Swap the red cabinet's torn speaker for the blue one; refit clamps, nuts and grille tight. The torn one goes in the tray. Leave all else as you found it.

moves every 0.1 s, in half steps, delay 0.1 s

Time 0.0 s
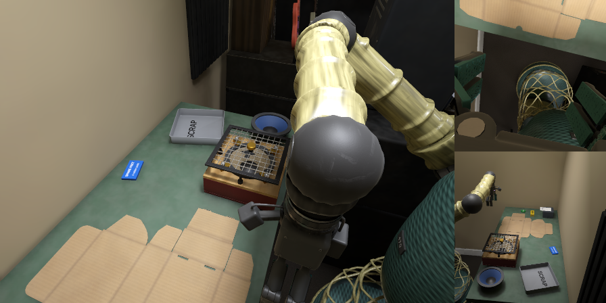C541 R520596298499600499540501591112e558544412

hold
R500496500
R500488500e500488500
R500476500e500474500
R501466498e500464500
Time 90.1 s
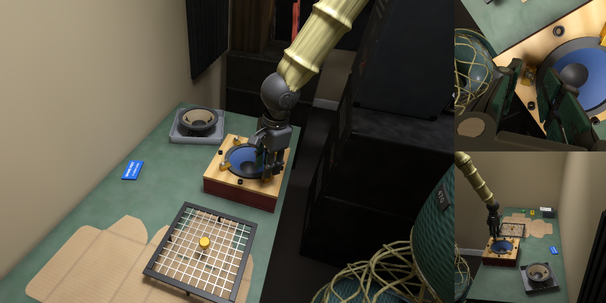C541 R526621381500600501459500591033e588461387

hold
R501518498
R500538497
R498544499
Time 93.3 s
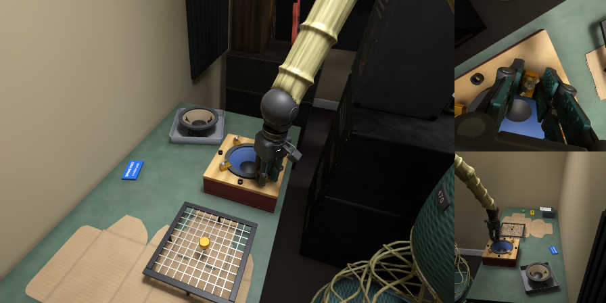C541 R526630381499600503409500458028e584474417

R500486500494508498500
R500488503497544498500
R500496500500578500472
R498498496502560501500
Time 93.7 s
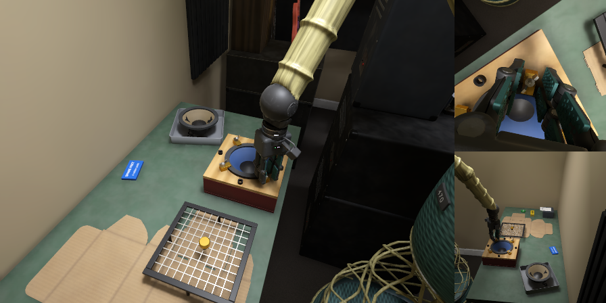C541 R526628381500600500402500479028e585471414

R500498497
hold
R500500500500506500500
R500500500500540500500
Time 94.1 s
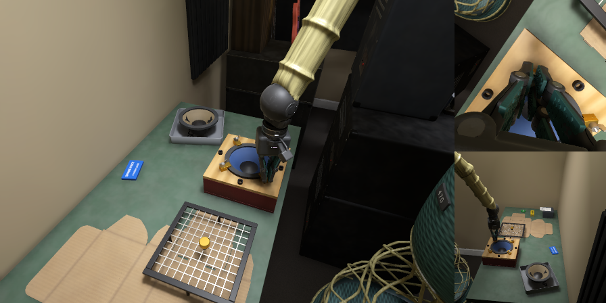C541 R526627381500600500400500498005e585470411

R500500500500576500500
R500500500500592500500
R500500500502596501500
R500500500503596500500
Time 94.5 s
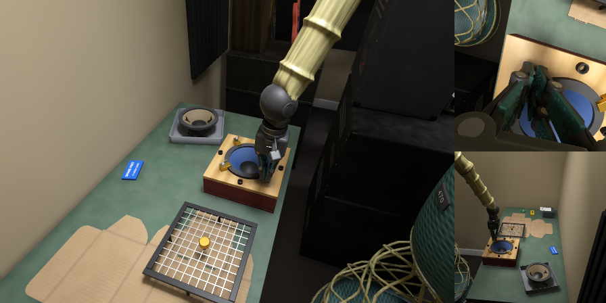C541 R526628381500600499410500543005e584467402

R500498500503594500500
R500498500503596500500
R500498500503596500500
R500498500503594500500
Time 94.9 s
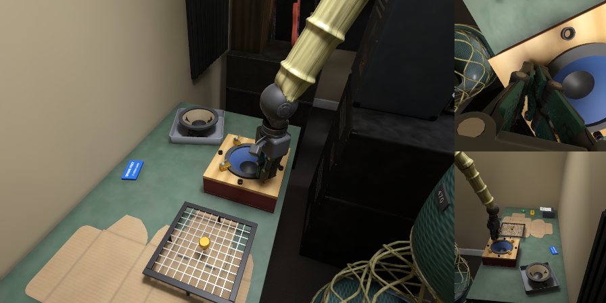C541 R526628381500600499461501592005e584465387

R500498500503590500500
R499498502503572500500
R499498502501550498500
R499498502500526500500
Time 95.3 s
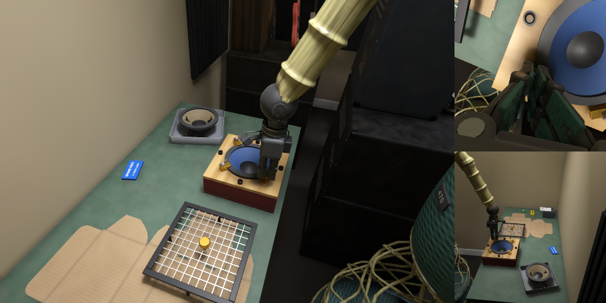C541 R526628380500600500528500596005e582465372

R499498502502508501531
hold
R500498500500498500500
hold
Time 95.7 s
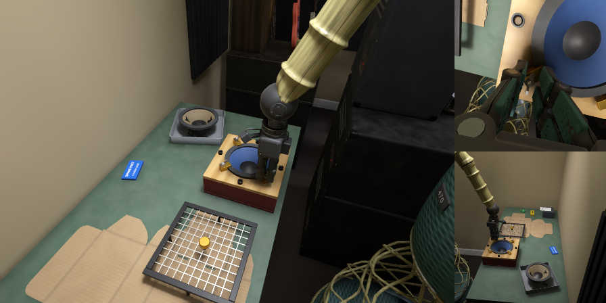C541 R526627381500600500535500594032e583464371

R500500500500492500500
R501500498500452500500
R501500498500410500500
R500502500498390499500
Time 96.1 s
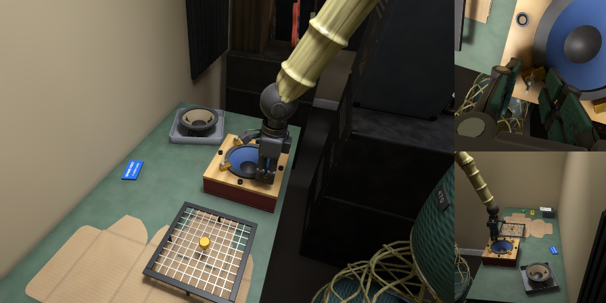C541 R526627380500600500512500599037e583464378

R500502500498386499500
R500500500500386500500
R501500498500386500500
R501500498500388500500
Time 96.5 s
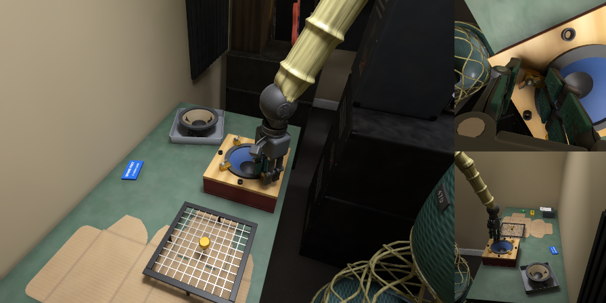C541 R526628381500600500433500574037e584466395

R500500500498388499500
R500500500498386499500e505524587
R500500500500386500500
R500500497500386500500
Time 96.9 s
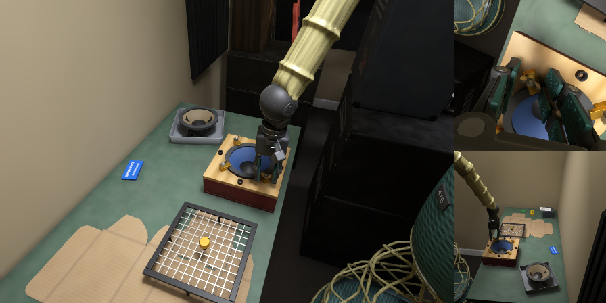C541 R526628381500600500400500509037e585469409

R500500497498388499500
R500500500498388499500
R500500500497392500500
R501500498497416500500
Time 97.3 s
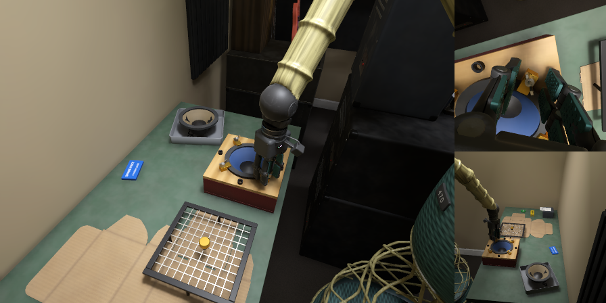C541 R526627381500600500428500431037e586478428

R500500500500446500463
R500500500500474500500
hold
R501500498500500500500
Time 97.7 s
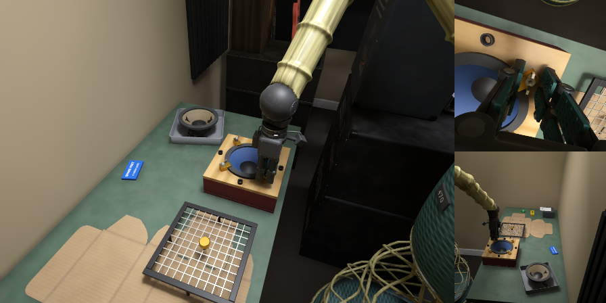C541 R526627381500600500465500406007e587484438

hold
hold
R500500497500508500500
R500500497500544500500
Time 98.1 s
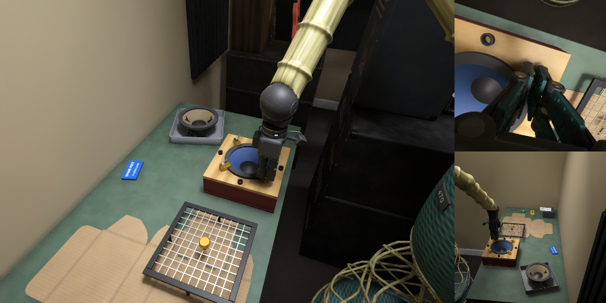C541 R526627381500600500465500406005e587484438

R500500497500584500500
R498500499502604501500
R500500500503606500500
R500500500503608500500
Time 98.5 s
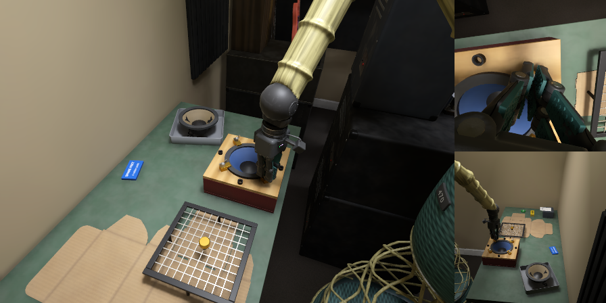C541 R526628381500600499424500436005e586477427

R500500500503608500500
R500498500503606500500
R500498500503606500500
R500498500503606500500
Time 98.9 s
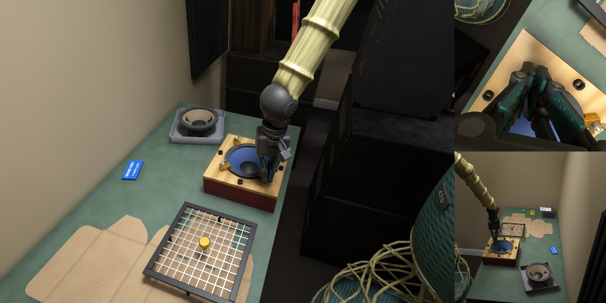C541 R526628381500600499401500510005e585469409

R500498500503602500500
R500498500503580500500
R500498500503554500500
R500498500502528501500
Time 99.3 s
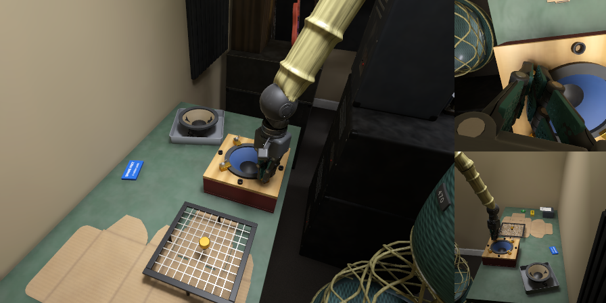C541 R526628381500600499431501572006e584466393

hold
hold
hold
hold
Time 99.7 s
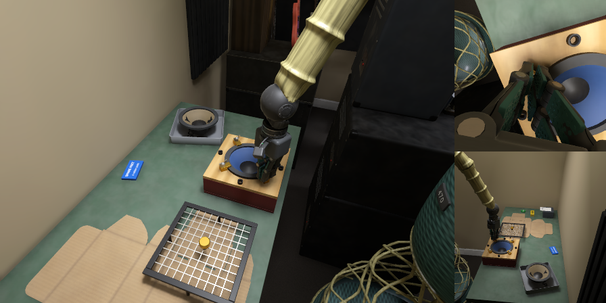C541 R526628380500600500440500580006e584465390

hold
hold
R500496500
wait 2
R499496502500516500500
R499496502500528500500
R499496502500528500500
R499496502500522500500
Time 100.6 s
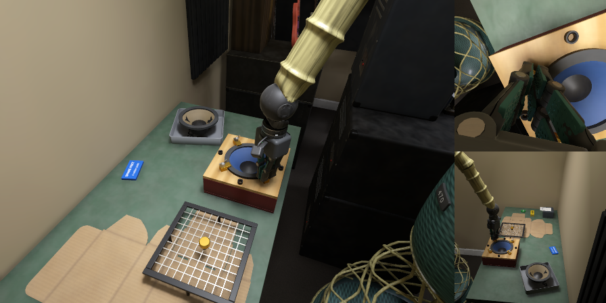C541 R526628381500600500449500586006e583465388

R499496502500514500500
hold
hold
R500500500500500500500
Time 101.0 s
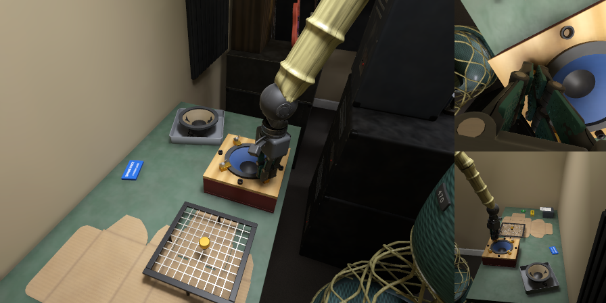C541 R526628381500600499455501589006e583465388

hold
hold
hold
R500500500500502500514
hold
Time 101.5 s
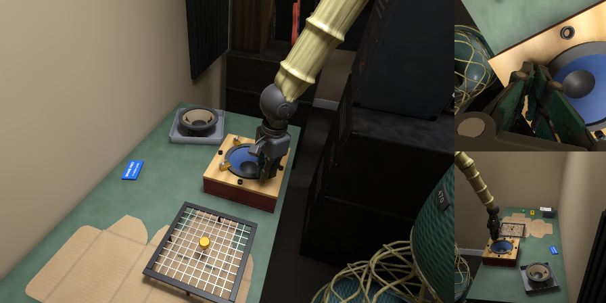C541 R526628381500600499454501589006e583465388

hold
R500500500500500500500
R500492500500502500513
R500474500502504501500
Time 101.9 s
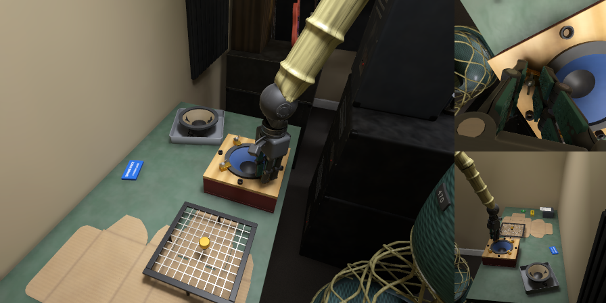C541 R526628381500600499454501589020e583465388

R505462511502488501500
R515460535500450500500
R523472561498416499500
R527490576498400499500
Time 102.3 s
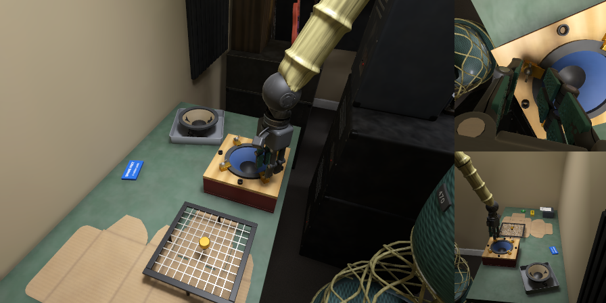C541 R527621384500600500442500581033e590461393

R529502577500392500500
R529504574500390500500
R528504571500396500500
R525506564501410498500
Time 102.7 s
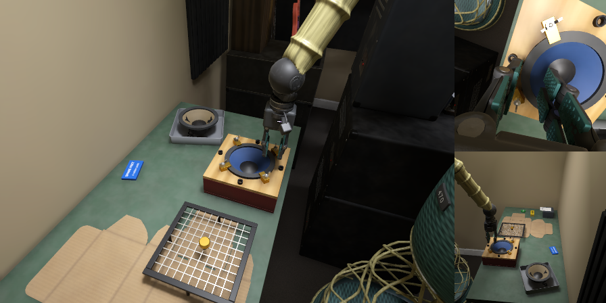C541 R533620400500600499401500516033e600465423

R520504548501430498500
R511500530500454500500
R507500517500472500500
hold
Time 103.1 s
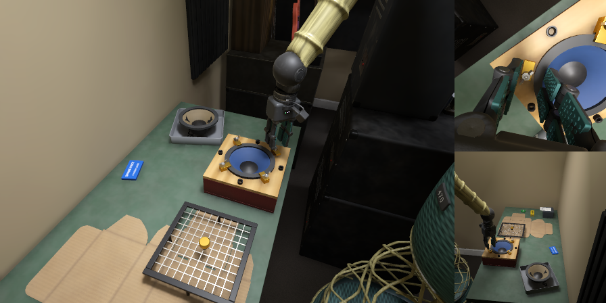C541 R537621411500600499407500463033e609472443

hold
hold
hold
hold
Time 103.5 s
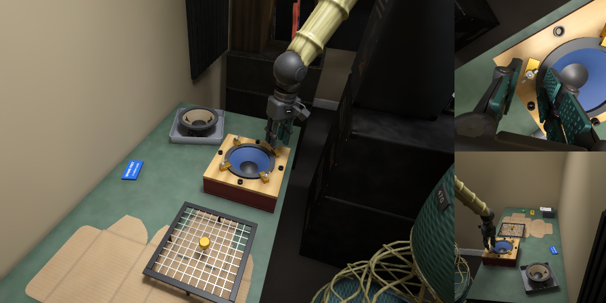C541 R538621412500600500409500459033e610473444

hold
hold
hold
R500520500
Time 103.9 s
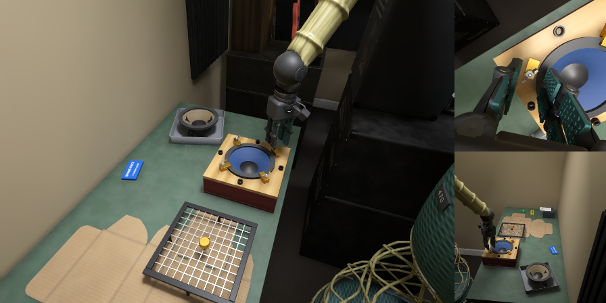C541 R538621412500600500409500459033e610473444

R500538500
R498542499
R498534499
R501520498
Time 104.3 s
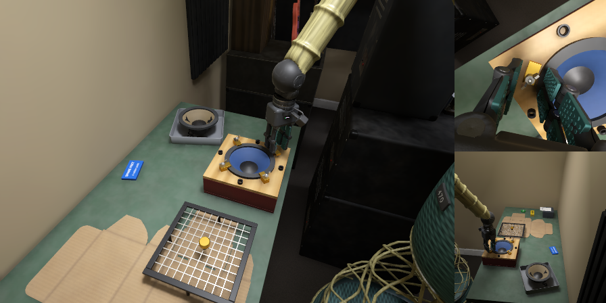C541 R537627413500600500409500459033e605475444

R500506500502500501467
hold
hold
hold
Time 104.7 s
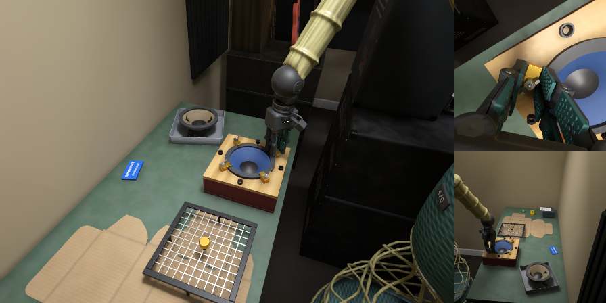C541 R538630413500600500409500459018e602476442

R501498498500502500500
R500498500498514499500
R500498500497532498500
R498498499496558499500
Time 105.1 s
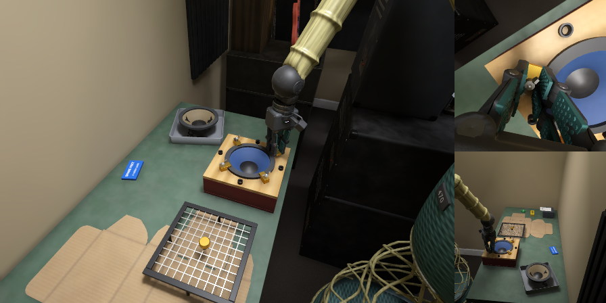C541 R538630413500600500407500463017e602475442

R498496499497576500500
R500496497500584500500
R500496497500588500500
R500496500502588501500
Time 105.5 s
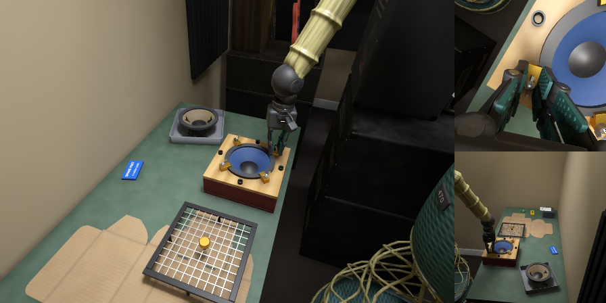C541 R538630413500600497401500513017e600471433

R500496500502588501500
R500496500501586498500
R500496500500582500500
R499496502500564500500
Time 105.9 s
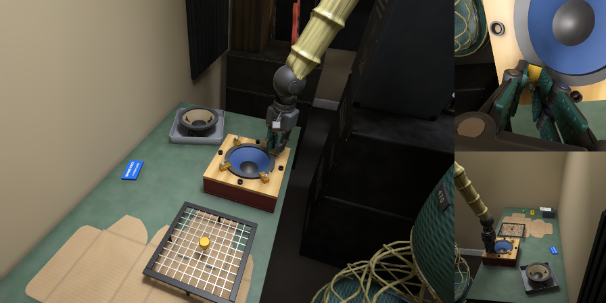C541 R538630412498600498430500571017e595466418

R500496500502542501500
R500496500502520501500
hold
R500496500500500500500
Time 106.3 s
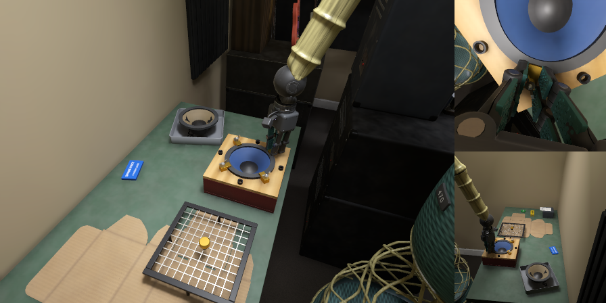C541 R538630412498600499459500591017e592465410

hold
R500496500500500500511
hold
hold
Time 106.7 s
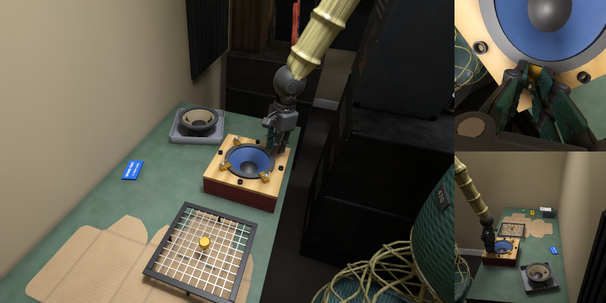C541 R538630413498600499459500591022e592464410

hold
R500500500
R498492499501500498500
R498484499503500495500
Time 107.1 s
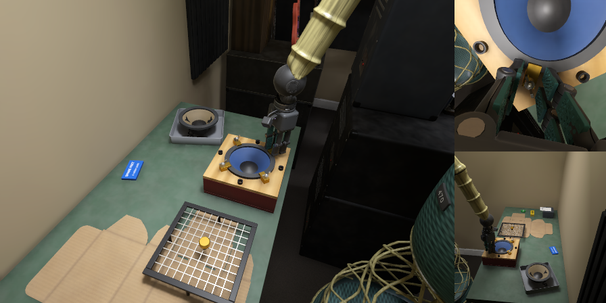C541 R538629413498600499459500591028e593464410

hold
R501496498
hold
R502500501498500499472
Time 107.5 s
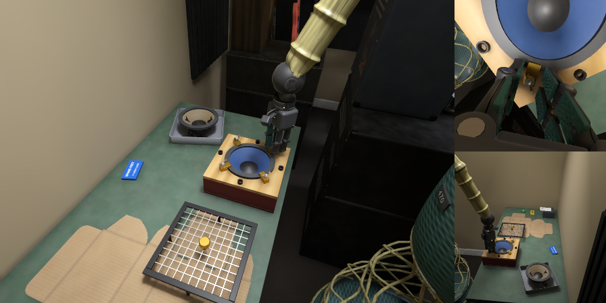C541 R538627412500600501459499591028e593463408

hold
hold
hold
hold
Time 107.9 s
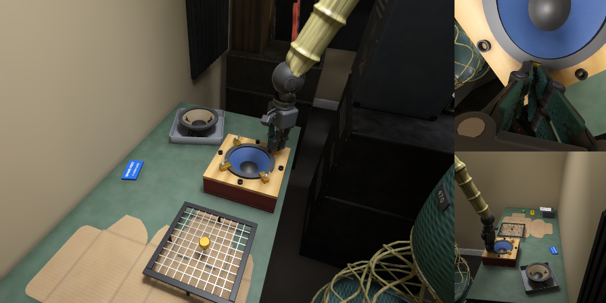C541 R538627412500600500459500591006e593463409

hold
R497500500502524501500
R497500500502566501500
R497500500502596501500
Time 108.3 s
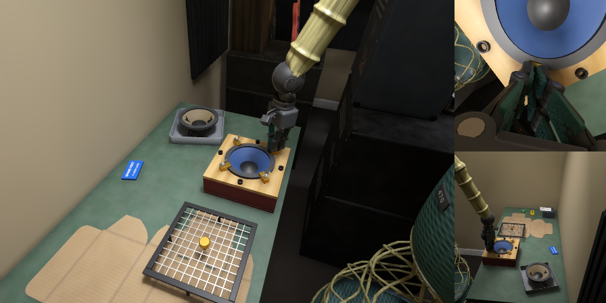C541 R538627412500600500465500594005e593463408

R497500500502606501500
R497500500502606501500
R497498500503608500500
R497498500503608500500
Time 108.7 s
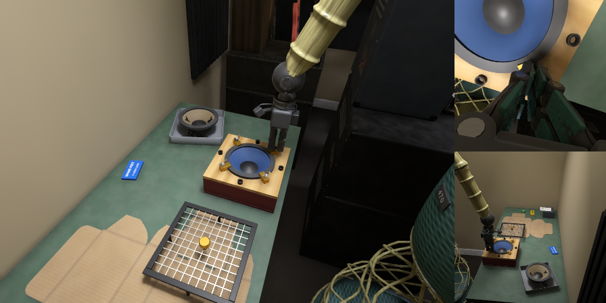C541 R538627412500600499546501589005e587463392

R497498500503606500500
R497498500503606500500
R497498500503602500500
R497498500503598500500e484508450
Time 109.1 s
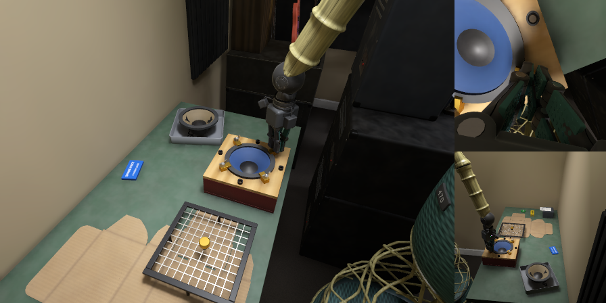C541 R538628412500600499592500539005e584464380

R497498500503598502500e495504477
R497498500503598502500e500500490
R497498500502598501500e500500493
R497498500502596501500e501500496
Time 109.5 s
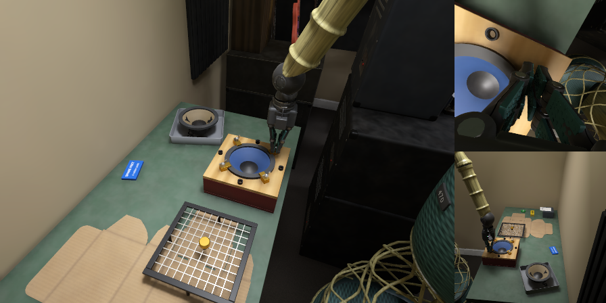C541 R538628412500600500595500469005e582465374

R497498500502580501500e501500498
R497498500502556501500e502500501
R497498500500530500500
R497498500500514500500
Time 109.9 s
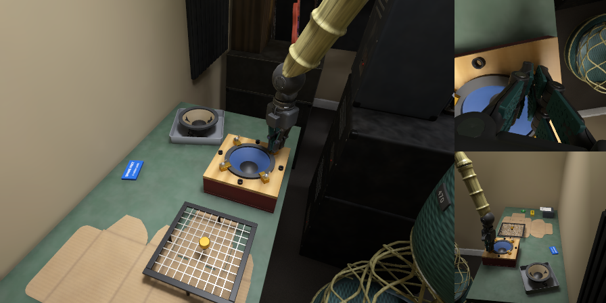C541 R538628412500600500562500422006e582465374

hold
hold
R500500500500500500500
hold
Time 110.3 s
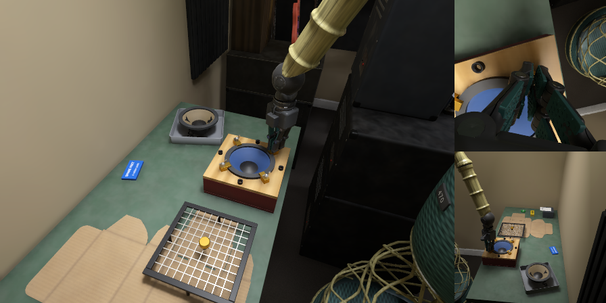C541 R538628412501600500561499420006e582465374

hold
hold
R500500500500500500514
hold
hold
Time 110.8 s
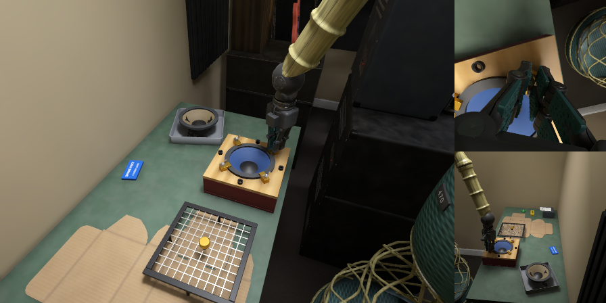C541 R538628412501600500561499421020e582465374

hold
R500494500500502500536
R498476499502504501500
R491462489502496501500e528480481
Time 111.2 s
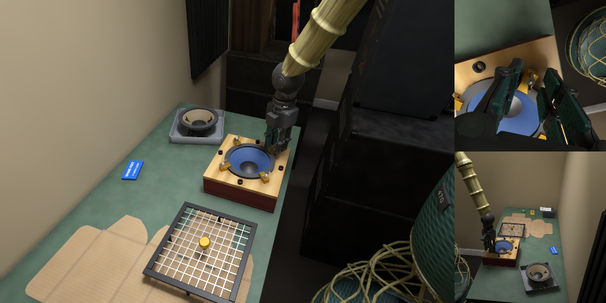C541 R538627413501600500560499420043e582465374

R471460455500476500500e531478487
R447470423500456500500e521486491
R432488403500444500500e505498493
R426498394498438499500e488508499
